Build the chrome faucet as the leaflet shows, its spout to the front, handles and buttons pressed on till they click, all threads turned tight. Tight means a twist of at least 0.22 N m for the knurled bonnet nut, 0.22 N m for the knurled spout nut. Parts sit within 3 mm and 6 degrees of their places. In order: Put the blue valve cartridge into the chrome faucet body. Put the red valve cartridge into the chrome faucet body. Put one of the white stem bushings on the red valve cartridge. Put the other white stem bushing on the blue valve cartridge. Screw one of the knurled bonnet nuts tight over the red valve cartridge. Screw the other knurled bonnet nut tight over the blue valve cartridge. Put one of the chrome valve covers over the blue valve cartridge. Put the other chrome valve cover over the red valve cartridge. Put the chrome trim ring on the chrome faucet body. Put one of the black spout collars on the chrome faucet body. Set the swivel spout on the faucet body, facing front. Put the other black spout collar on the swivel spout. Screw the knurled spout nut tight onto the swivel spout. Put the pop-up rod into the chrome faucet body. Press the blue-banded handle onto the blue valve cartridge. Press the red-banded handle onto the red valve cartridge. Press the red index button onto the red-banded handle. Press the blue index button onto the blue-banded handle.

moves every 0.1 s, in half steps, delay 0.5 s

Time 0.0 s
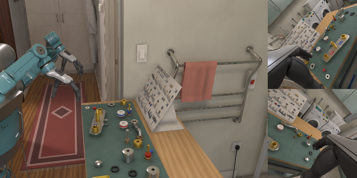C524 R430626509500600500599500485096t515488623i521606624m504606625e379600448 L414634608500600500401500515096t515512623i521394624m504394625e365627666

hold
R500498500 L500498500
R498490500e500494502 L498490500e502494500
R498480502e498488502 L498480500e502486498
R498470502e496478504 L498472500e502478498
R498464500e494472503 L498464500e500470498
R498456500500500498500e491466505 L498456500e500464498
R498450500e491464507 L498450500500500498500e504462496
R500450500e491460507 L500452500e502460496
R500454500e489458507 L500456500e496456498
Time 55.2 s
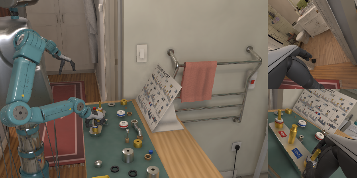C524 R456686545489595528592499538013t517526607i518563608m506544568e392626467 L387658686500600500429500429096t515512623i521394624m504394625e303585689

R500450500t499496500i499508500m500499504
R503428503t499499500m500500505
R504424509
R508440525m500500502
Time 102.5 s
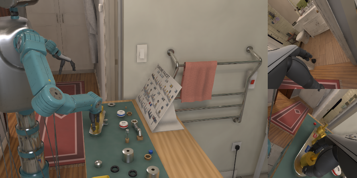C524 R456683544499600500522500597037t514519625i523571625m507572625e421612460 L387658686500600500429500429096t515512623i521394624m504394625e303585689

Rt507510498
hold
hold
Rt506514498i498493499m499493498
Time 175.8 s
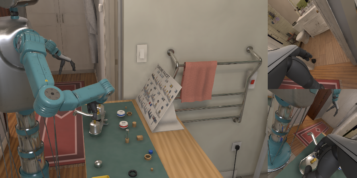C524 R455665531485599495466499594029t516516607i516578608m506544574e425608460 L387658686500600500429500429096t515512623i521394624m504394625e303585689

R529508460499538504500
R527508462501538504500
R527510460501538504500
R527510460501538504500
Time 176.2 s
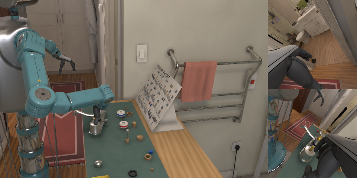C524 R460666523481598499494499600029t516516607i516578608m506544574e418608457 L387658686500600500429500429096t515512623i521394624m504394625e303585689

R529510460501538504500
R529510461501538504500
R527510462501538504500
R527510460501540504500
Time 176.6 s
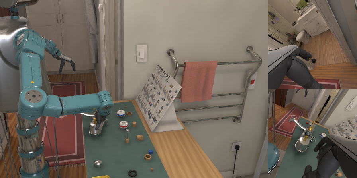C524 R466668515478597506522499598029t516516607i516578608m506544574e412609456 L387658686500600500429500429096t515512623i521394624m504394625e303585689

R526510458503540503500
R529510460503538503500
R529512460503538503500
R529512460503538503500
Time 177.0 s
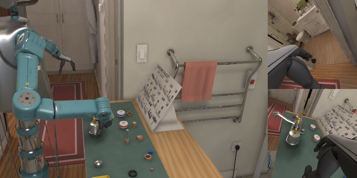C524 R472670507477596513548499588029t516516607i516578608m506544574e408611456 L387658686500600500429500429096t515512623i521394624m504394625e303585689

R527512460503538503500
R527512460505538503500
R525514461504540501500
R527514460504540501500
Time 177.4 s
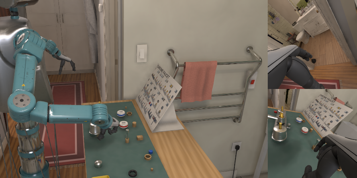C524 R478672498479595521571500571029t516516607i516578608m506544574e404613456 L387658686500600500429500429096t515512623i521394624m504394625e303585689

R527514460504538501500
R527514460502538501500
R525516461504538501500e497504503
R525516461504538501500
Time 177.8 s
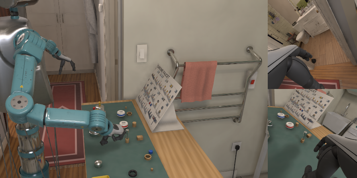C524 R484674490484594530587500549029t516516607i516578608m506544574e402615457 L387658686500600500429500429096t515512623i521394624m504394625e303585689

R525514462504538501500
R525514462504540499500
R525516461504540499500
R525516462504538499500
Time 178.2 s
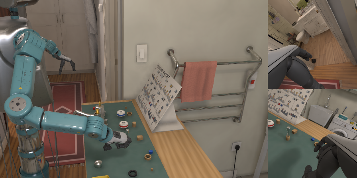C524 R490677482492593536597500522029t516516607i516578608m506544574e401617459 L387658686500600500429500429096t515512623i521394624m504394625e303585689

R521514470504530499500
R515510478502522499500
R507504486500514500500
R503502495
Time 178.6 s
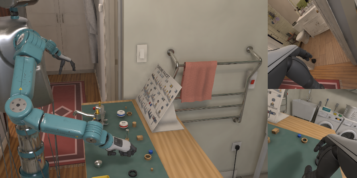C524 R495680474503591540600500494029t516516607i516578608m506544574e401618460 L387658686500600500429500429096t515512623i521394624m504394625e304585689

R500500500
hold
hold
R510514497
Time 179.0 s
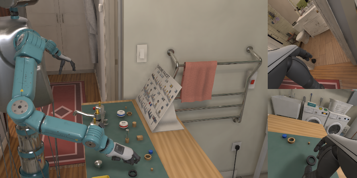C524 R500683468511590541597500474029t516516607i516578608m506544574e402620462 L387658686500600500429500429096t515512623i521394624m504394625e303585689

R520530497
R528542497
R528544497
R522542498
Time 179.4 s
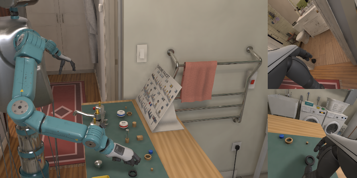C524 R500683468512591541596500473029t516516607i516578608m506544574e402620462 L387658686500600500429500429096t515512623i521394624m504394625e304585689

R514538498
R506532498
R502524499500500500500
R500514500
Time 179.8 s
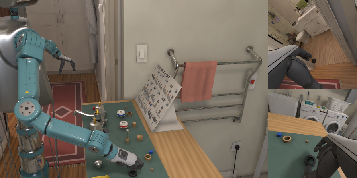C524 R505691467511590541596500473029t516516607i516578608m506544574e409623466 L387658686500600500429500429096t515512623i521394624m504394625e304585689

hold
hold
hold
Rt501506499i501495500
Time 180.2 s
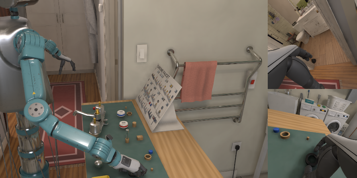C524 R507697467511590541596500473029t516516607i516578608m506544574e414626470 L387658686500600500429500429096t515512623i521394624m504394625e304585689

hold
Ri500495500
Rt500503500i500495500
hold
Rt499497500i500499500
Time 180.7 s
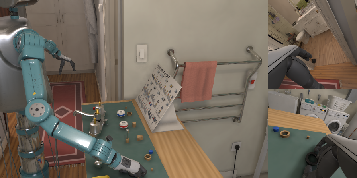C524 R507697467511590541596500473029t516516607i516578608m506544574e415626470 L387658686500600500429500429096t515512623i521394624m504394625e304585689

Rt499499500i500499499m500500499
Rt499501500i500497499m500500497
R498496501
R500488500t500503500i501496500m500500497
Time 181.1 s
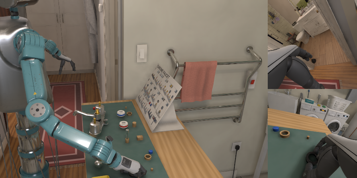C524 R507698467512590541596500473021t517522606i517572608m506544574e415626470 L387658686500600500429500429096t515512623i521394624m504394625e304585689

R502478499t500504499m500500497
R502468499t500503499m500500497
R492462517500494500500t501502499i500498499m500500497
R479456547500486500500
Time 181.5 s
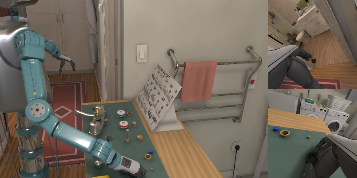C524 R506698467511591541596500473021t517521606i517571607m506544572e414626470 L387658686500600500429500429096t515512623i521394624m504394625e303585689

R467454573500480500500
R459458587502476499500
R454462594502472499500
R455464596500472500500t499502499i500497499
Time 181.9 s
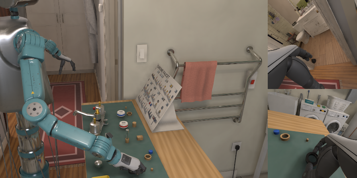C524 R506692468511591541597500475020t517522606i517571608m506544568e411624467 L387658686500600500429500429096t515512623i521394624m504394625e303585689

R455466598500472500500i500496499
R453468599502472501500t500503499m500501499
R453472599502470501500m500501498
R454472601502470499500
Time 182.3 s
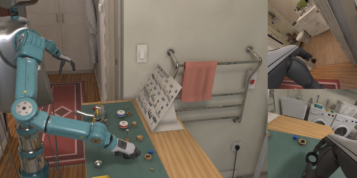C524 R498683485504591542600500491020t518522606i517571607m506544567e402621463 L387658686500600500429500429096t515512623i521394624m504394625e303585689

R454474601500470500500
R453478599501472502500
R454480601502472501500
R454482601502470499500
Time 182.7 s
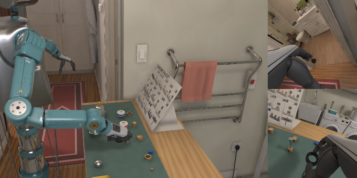C524 R488676506495591542599500511020t517522606i517571608m506545566e398621462 L387658686500600500429500429096t515512623i521394624m504394625e304585689

R454484601500470500500
R454486601500470500500
R452488603502472499500
R452490601502472501500
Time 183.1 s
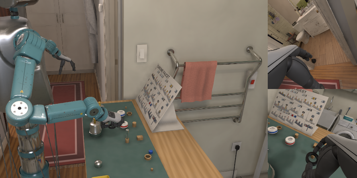C524 R478671527487591540595500531020t517522606i517571608m506545565e399622463 L387658686500600500429500429096t515512623i521394624m504394625e304585689

R458494592501474502500
R467496573500478500500
R479496547500486500500
R490498519m500500499
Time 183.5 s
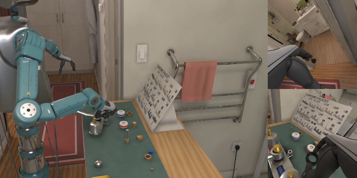C524 R467668548479591537586499551020t517522606i517571608m506545565e405626467 L387658686500600500429500429096t515512623i521394624m504394625e304585689

Rt499501500i500497500m500499500
Rm500499502
hold
R499500502m500500502
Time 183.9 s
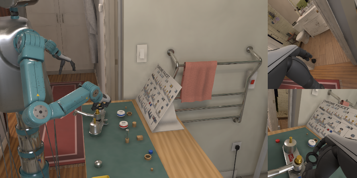C524 R460667563474591533577500563020t517522606i517571608m506545565e411630474 L387658686500600500429500429096t515512623i521394624m504394625e304585689

R491506513
R483512523
R482514525
R483512523
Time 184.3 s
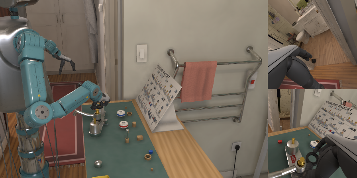C524 R460667564473591533577500564020t517522607i517571608m506544566e411630474 L387658686500600500429500429096t515512623i521394624m504394625e304585689

R489514515
R495516505
R500518500
R500520500
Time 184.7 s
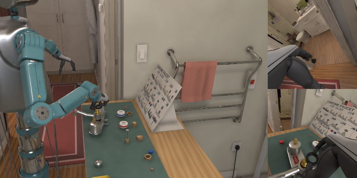C524 R457669567473591533577500563020t517522607i517571608m506544567e409633477 L387658686500600500429500429096t515512623i521394624m504394625e303585689

R500524500
R500528500
R500526500
R500522500
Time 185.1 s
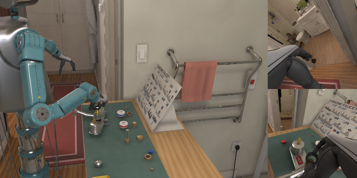C524 R456673569473591533577500564020t517522607i517571608m506544567e408634479 L387658686500600500429500429096t515512623i521394624m504394625e303585689

R500514500
hold
hold
Rt500501499i500498499
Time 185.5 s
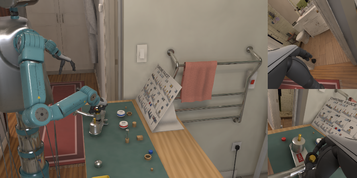C524 R456678569473591533577500564020t517522607i517571608m506544567e407635479 L387658686500600500429500429096t515512623i521394624m504394625e303585689

R500500500t500501500i500499500
Rt500499500i500501500
Rt500498500i500501500
R500500500t500498500i500502500
R500496500t500497500i500503500
R500482500t499495501i499506500m500500501
R501468498t499495501i499506501m500500504
R502456485t499496501m500500505
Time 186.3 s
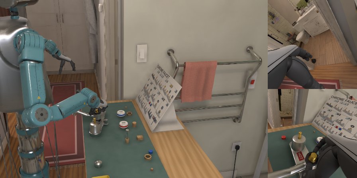C524 R456679569473591533577500564022t517521607i517572608m506544567e407635480 L387658686500600500429500429096t515512623i521394624m504394625e304585689

R504452474m500500505
R503458470
R504470474
R502486485m500500501
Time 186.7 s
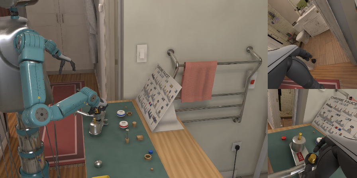C524 R456676569473591533577500563029t516516607i516577608m506544569e408634479 L387658686500600500429500429096t515512623i521394624m504394625e304585689

hold
hold
hold
Rt500499503i500503505m500500504
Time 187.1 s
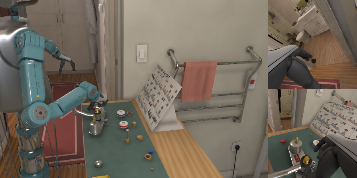C524 R456668564473591533577500563032t516514608i516579609m506544574e409630473 L387658686500600500429500429096t515512623i521394624m504394625e303585689

Rt501492512i502512513m499502521
Rt500483515i504520515m498522542
Rt500478511i505521509m500555544
Rt499482504i505510503m501553528
Rt501491500i505503500m502540508
Rt499496499i503502499m501518500
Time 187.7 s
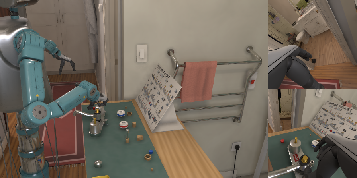C524 R456667563473591533577500564034t516513610i516582612m506543577e409629473 L387658686500600500429500429096t515512623i521394624m504394625e303585689

hold
Ri501502500
hold
hold
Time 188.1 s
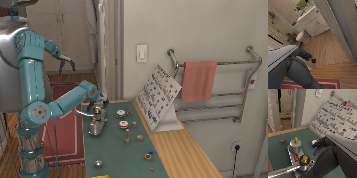C524 R456667563473591533577500564094t516490624i521604625m506594626e409629473 L387658686500600500429500429096t515512623i521394624m504394625e303585689

R501500496500498500500t500502501i500498501m500499500
R503498472497490497500t500512501i500490501m500493500
R508498444494482493500t500517501i500485501m500488500
R511500415492474492500i500487500m500487500e515432436
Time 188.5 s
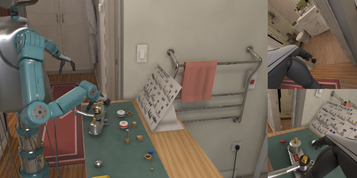C524 R456667563473591533577500564096t515488623i524606624m506606625e409629473 L387658686500600500429500429096t515512623i521394624m504394625e304585689

R515504397489468490500t500512500i500489500m500488500e514420432
R515508391488466487500t500512500i500488500m500488500e509418438
R515512391490464486500t500506500i500490500m500488500e500428451
R515516389490464486500t500504500i500495500m500495500e489446466
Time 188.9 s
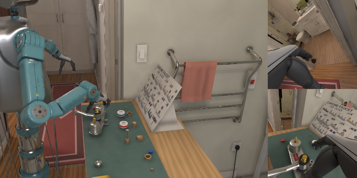C524 R457667559473591530574500567090t515495624i524599626m506602625e411625468 L387658686500600500429500429096t515512623i521394624m504394625e304585689

R515518389492464484500t500503500i500498500m500495500
R515522389492464484500i500498500m500499500
R513524389492464484500t500501500i500499500m500498500
R513528389494464485500t500502500i500498500m500499500
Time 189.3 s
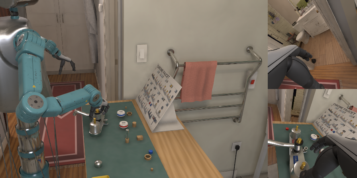C524 R460668538476595518557500582058t515511624i524583626m506586625e412609455 L387658686500600500429500429096t515512623i521394624m504394625e303585689

R513532389496464485500t500506500i500497500m500496500
R515534391495466483500t500501500i500501500m500499500
R512534396495468483500t500499500i500501500
R510530413496472486500
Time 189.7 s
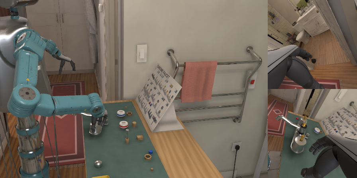C524 R463672514483598507535499594050t515514624i524579625m506580625e408604452 L387658686500600500429500429096t515512623i521394624m504394625e303585689

R508524436497478490500
R506514466498488494500
hold
hold
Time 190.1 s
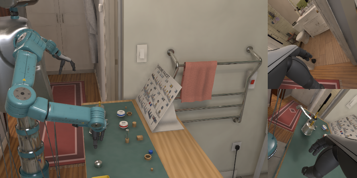C524 R466679491494600502511499599046t515517624i524578626m506578625e406605452 L387658686500600500429500429096t515512623i521394624m504394625e303585689

hold
R498516501
R498532499
R499538498
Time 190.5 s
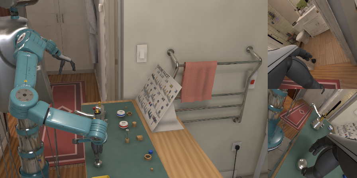C524 R468683479500600501498499600048t515515624i524578625m506578625e408606453 L387658686500600500429500429096t515512623i521394624m504394625e303585689

R500534500
R500528500
R500520500
R500510500
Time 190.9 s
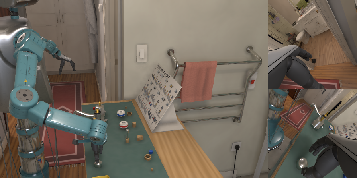C524 R468685479500600500498500600048t515515624i524578625m506578625e409608454 L387658686500600500429500429096t515512623i521394624m504394625e303585689

hold
hold
hold
Rt500505500i500495500m500495500
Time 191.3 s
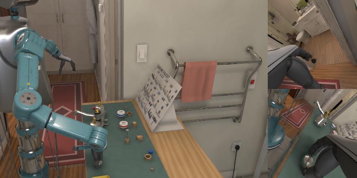C524 R468692479500600500498500600048t515515624i524578625m506578625e410611456 L387658686500600500429500429096t515512623i521394624m504394625e304585689

hold
Ri500495500m500495500
Rt500504500i500495500m500495500
Rt500504500i500495500m500495500
Ri500494500m500495500
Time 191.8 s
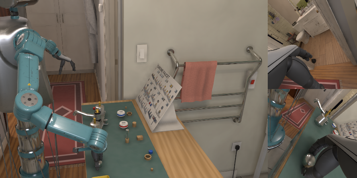C524 R468692479500600500498500600046t515516624i524577626m506578625e410611456 L387658686500600500429500429096t515512623i521394624m504394625e304585689

Rt500504500i500494500m500495500
R500502500t500501500i500499500m501500500
Rt500505499i499498499m500498499
Rt501512497i499495498m500496498
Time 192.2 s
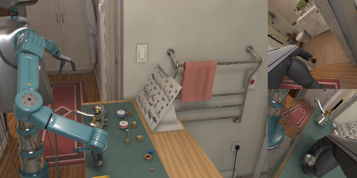C524 R468692479500600500498500600034t515522624i524570626m506571625e410611456 L387658686500600500429500429096t515512623i521394624m504394625e303585689

Rt501516496i499492498m499493498
hold
R499488504i499492498m500492498e500486492
R499468513
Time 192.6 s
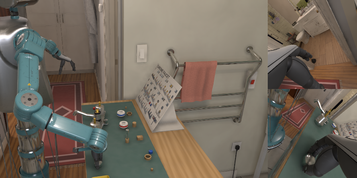C524 R468692479500600500498500600031t515523624i524568626m507569625e410611456 L387658686500600500429500429096t515512623i521394624m504394625e303585689

R497454536
R492452566
R492456589
R492458597
